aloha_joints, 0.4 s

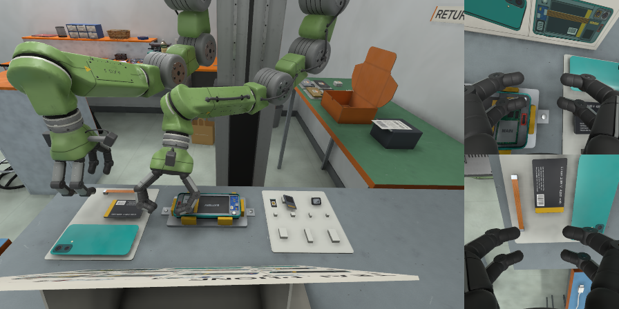R joints 26 -11 77 42 127 138 101, 472 -390 84, 0 0 -100, 100 0 0, 52, tips 18 -34 133, 18 34 133, -18 34 133, -18 -34 133. L joints -52 6 46 46 129 82 -51, 531 -210 48, 63 -11 -77, 5 -98 18, 44, tips 18 30 131, 18 -30 131, -18 -29 129, -18 30 131. Torso joints 741. Base. Camera 861 -71 440, -82 2 -57, 0 100 3
[-0.914, 0.103, 0.805, 0.805, 2.253, 1.433, -0.897, 0.35, 0.018, 0.030, 0.131, 0.018, -0.030, 0.131, -0.018, -0.029, 0.129, -0.018, 0.030, 0.131, 0.455, -0.200, 1.349, 0.734, 2.222, 2.413, 1.769, 0.41, 0.018, -0.034, 0.133, 0.018, 0.034, 0.133, -0.018, 0.034, 0.133, -0.018, -0.034, 0.133, 0.741, 0.000, 0.000, 0.000]

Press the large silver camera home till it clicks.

[-0.915, 0.159, 0.724, 0.753, 2.215, 1.406, -0.774, 0.35, 0.018, 0.030, 0.131, 0.018, -0.029, 0.131, -0.018, -0.032, 0.132, -0.018, 0.029, 0.131, 0.455, -0.182, 1.336, 0.724, 2.226, 2.409, 1.771, 0.42, 0.018, -0.035, 0.134, 0.018, 0.035, 0.133, -0.018, 0.035, 0.133, -0.018, -0.035, 0.133, 0.741, 0.000, 0.000, 0.000]
